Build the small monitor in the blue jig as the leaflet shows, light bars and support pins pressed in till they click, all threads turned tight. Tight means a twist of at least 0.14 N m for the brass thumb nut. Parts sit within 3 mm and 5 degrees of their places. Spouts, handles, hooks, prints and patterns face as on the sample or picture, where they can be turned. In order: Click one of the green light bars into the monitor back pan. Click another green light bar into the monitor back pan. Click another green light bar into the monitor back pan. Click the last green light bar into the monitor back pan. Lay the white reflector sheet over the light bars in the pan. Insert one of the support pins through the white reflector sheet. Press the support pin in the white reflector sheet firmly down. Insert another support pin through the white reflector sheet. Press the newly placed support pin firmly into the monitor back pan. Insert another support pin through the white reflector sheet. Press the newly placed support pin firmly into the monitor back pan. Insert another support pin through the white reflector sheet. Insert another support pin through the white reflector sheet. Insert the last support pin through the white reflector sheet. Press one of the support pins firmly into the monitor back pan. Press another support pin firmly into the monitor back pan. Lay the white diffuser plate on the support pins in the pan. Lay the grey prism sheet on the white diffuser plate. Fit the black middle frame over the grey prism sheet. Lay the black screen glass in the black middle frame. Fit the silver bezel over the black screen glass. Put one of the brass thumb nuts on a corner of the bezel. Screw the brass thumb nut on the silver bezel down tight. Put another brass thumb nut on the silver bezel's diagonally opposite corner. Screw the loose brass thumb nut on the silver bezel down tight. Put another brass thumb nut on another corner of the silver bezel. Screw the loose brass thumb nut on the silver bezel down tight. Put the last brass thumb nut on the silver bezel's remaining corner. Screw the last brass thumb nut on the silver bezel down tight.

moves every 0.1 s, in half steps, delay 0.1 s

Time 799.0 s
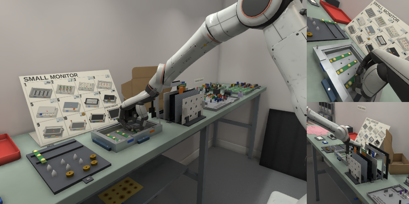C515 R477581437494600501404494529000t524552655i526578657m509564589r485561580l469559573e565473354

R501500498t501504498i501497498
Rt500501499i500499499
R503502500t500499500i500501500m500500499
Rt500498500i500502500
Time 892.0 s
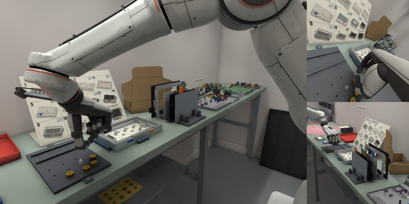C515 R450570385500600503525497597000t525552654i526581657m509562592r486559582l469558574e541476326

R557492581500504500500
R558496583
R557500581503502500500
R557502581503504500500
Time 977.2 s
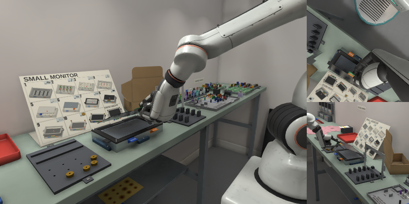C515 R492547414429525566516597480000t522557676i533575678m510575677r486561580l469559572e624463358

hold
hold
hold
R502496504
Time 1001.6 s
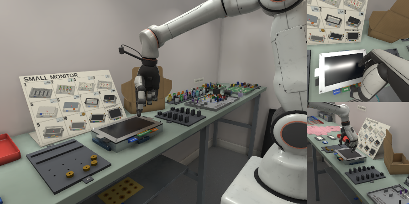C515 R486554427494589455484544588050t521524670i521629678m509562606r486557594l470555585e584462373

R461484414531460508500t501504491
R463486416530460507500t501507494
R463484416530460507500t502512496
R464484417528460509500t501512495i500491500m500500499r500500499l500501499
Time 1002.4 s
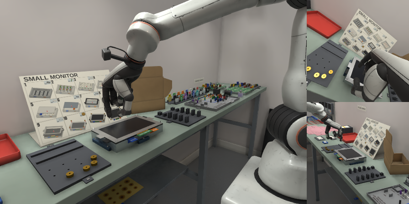C515 R469549393499600500431499572030t525542655i521623678m509562606r486558594l469556584e596460362

R495496486503492502500t500499500i500488493
Ri501488484
Ri502488481
R503500502499500502500i502490486
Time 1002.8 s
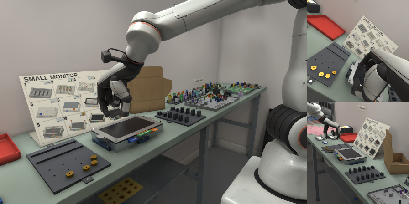C515 R468548390498600503427496568021t525541655i522605666m509562606r486557594l470556585e597460362

Ri502490494
R502498501t498492505i500499500m500500499r500500499l500500499
Rt500503497i502491496m500500496r500500496l500500497
Rt500503499i500496500m500500499r500500499l500499500
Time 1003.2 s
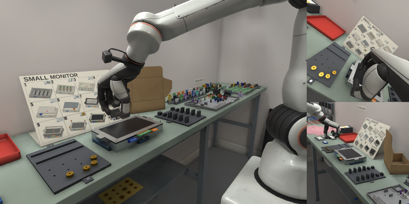C515 R468548391497600503427496568021t524537657i524596657m509562605r486557594l470556584e597460362

R503500502t501510495i501492497m500500499r500500499l500500499
Rt502514495i502488496m500500496r500501497l501501497
Rt500498500i500500501m500500502r500500501l501500501
Rt500502500i500496500m500501500r500500499l501500500
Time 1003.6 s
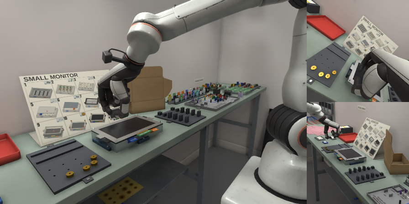C515 R468548391497600503427496568002t525550651i526584653m509562601r486558591l470556582e597460362

Rt499492503i498508503m500500503r500500503l500500503
Rm500500502r500500502l500500501
Ri499505502 B501504500
B504516500
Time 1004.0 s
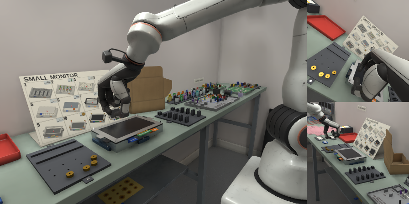C515 R468548391497600503427496568013t524543654i525591656m509562605r486557594l470556584e597460362

B507532500
B509541500
B510541500
R502498501 B508531499
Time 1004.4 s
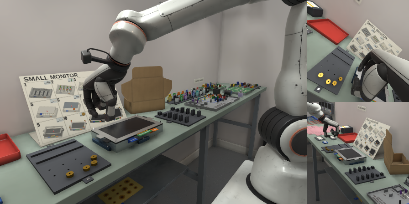C515 R456548382497600503427496568014t524542654i524592657m509562605r486557594l470555584e588460355

B503514499
hold
hold
hold
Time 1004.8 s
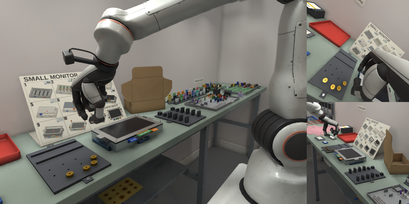C515 R451548380498600503427496568014t524542654i524592657m509562605r486557594l470555584e581460350

hold
hold
hold
hold
R502502501
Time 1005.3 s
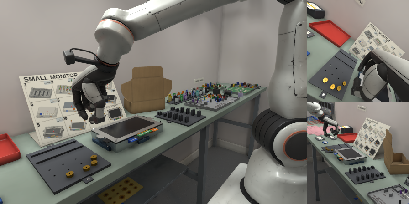C515 R451548380497600503427496568014t524542654i524592657m509562605r486557594l470555584e581460351

R502514501e500516500
R502532501e500534500
R503544500e500544500
R503544500e500544500
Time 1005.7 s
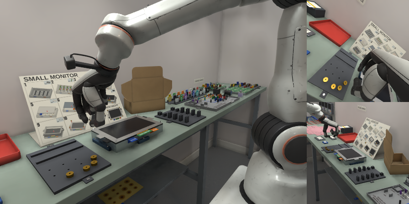C515 R451552380497600503427496568014t524542654i524592657m509562605r486557594l470555584e580464351

R502538501e502542501
R502526501e503534500
hold
hold
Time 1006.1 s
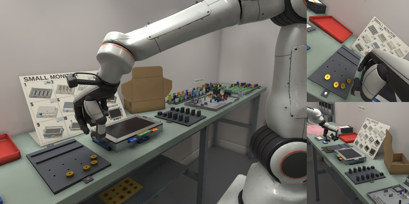C515 R451561380497600503427496568014t524542654i524592657m509562605r486557594l470555584e581473351

hold
hold
hold
R502504504500492500500
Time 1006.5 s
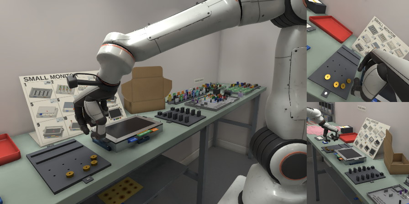C515 R451561380497600503427496568014t524542654i524592657m509562605r486557594l470555584e581473351

R502512507500482500500
R504524508500468500500
R506534509499458502500
R504536508499458502500
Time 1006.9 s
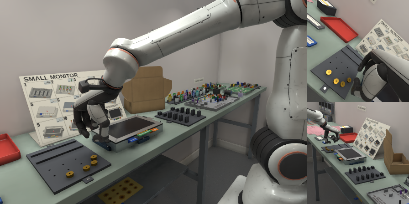C515 R452565381498600503416496554014t524542654i524592657m509562605r486557594l470555584e582473351

R504532505499460502500
R502526504499464502500
R502520504499474502500
R502514504499484502500
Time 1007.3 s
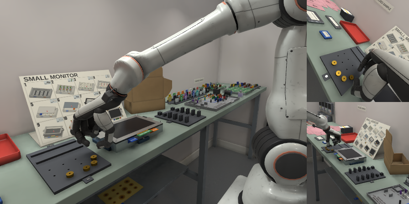C515 R452572382497600502404497528014t524542654i524592657m509562605r486557594l470555584e581473351

R503506502499492502500
hold
hold
hold
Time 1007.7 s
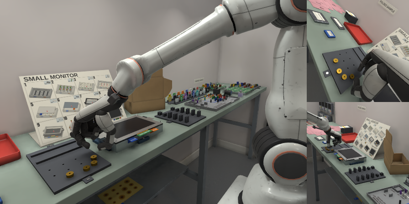C515 R452573382496600502403496522014t524542654i524592657m509562605r486557594l470555584e580473352

R500520493
R499540487499500502500
R500542490
R501526496t500505501i500497500
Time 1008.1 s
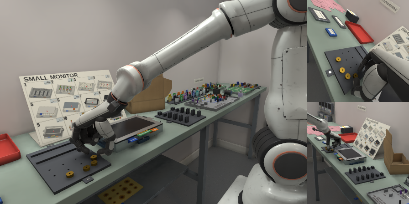C515 R451579380496600501403496522014t524542654i524592657m509562605r486557594l470555584e578473352

R501514498t500508501i501494500
R502506501t500507500
Ri501494500
Ri500499500
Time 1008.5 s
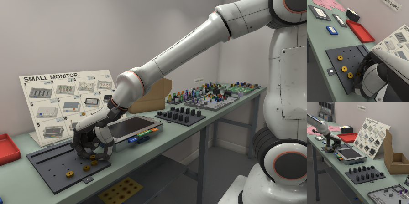C515 R451582380496600501403495522005t524549655i525588657m509562605r486557594l470555584e576473352

Rt500496499i500498499
Rt500499499i500497498m500500498r500500498l500500498
Ri501496498m500499495r500500496l501500496
R502498501t501503499i501496499r500500496
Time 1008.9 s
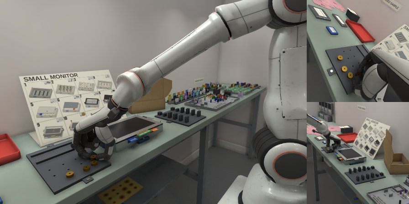C515 R451582380496600501403495522006t524547654i525586656m509561605r486557594l470555584e576473352

R502492501t500502500i500498500m500500495r500500496l501501496
R505478504500496500500m500500496r500500496l500501497
R510466510500490500500m500501497r500501497
R519462519500484500500i500498499m500501498r499501498
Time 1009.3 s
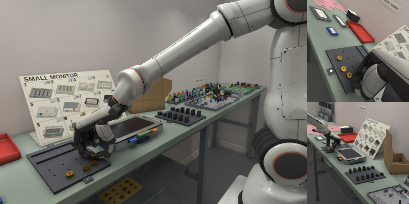C515 R452579381496600501402496520004t524548654i525585656m509561598r486557587l470556579e577473352

R527462525500478500500r499502499
R530462530500474500500
R536466536500472500500t501502499i501497499r500501499
R542476544498468499500t501503499m500500499l500501499
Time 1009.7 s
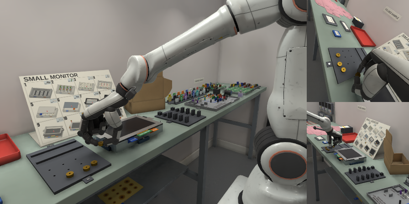C515 R458571386495600501400495503005t524548654i525584656m509562597r486559586l470557578e582473351

R546482549498466499500m500501498r500501498l500501498
R538492540498472499500t500504499i500497499m500501497r500501497
R529498528498482499500m500501497r500501497l501501498
R517502515500490497500l501501498
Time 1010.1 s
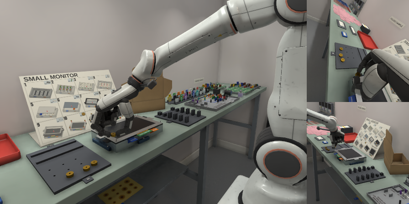C515 R466568395495600500402495481004t524548654i526584656m509563594r486559584l469558576e582473352

R506502505i501496499m500500498r500501498
Rt501503499i501497499
R502500501t500502499i500498499m500500501r500500501l500499501
Rm500499503r500499502l500499502
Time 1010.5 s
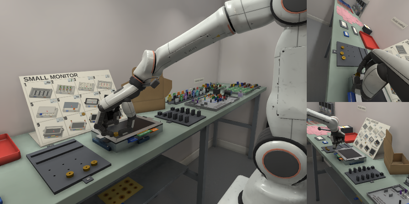C515 R467569396496600500402496478004t524548655i526584657m509563592r486560582l470559574e581473352

Rr500499503
R502502501t501502499m500499503l501499502
R502512501
R503518500502502501500
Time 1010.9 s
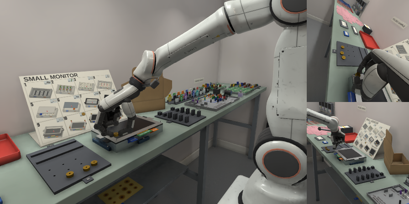C515 R467569396496600500402496479004t524548654i525584657m509562595r486559585l469557577e581473353

R501516498
R501510498
R502508501
R502504501
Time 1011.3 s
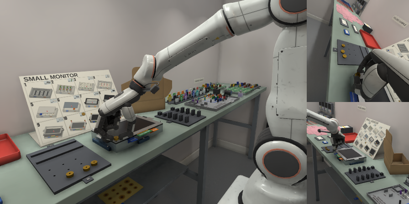C515 R467573396496600500402496479004t525548654i525584657m509562596r486559585l470557577e580473353

hold
hold
R502500501499518502500
R504502501500538503500t500502499
R506500499500544503500i501497499m500501499
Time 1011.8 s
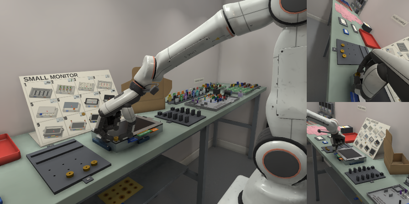C515 R467573396496600500401496485004t525548654i525584656m509562596r486559585l470557577e581473352

R503500500502542501500t500503499i501496499m500501498r499500498l500501499
R503500500502540501500i501495498m500501497r499501497l500501498
R503500500502536501500t500504499m500501496r500501496l500501497
R503500500500532500500t500505499i500494498m500501496l501501497
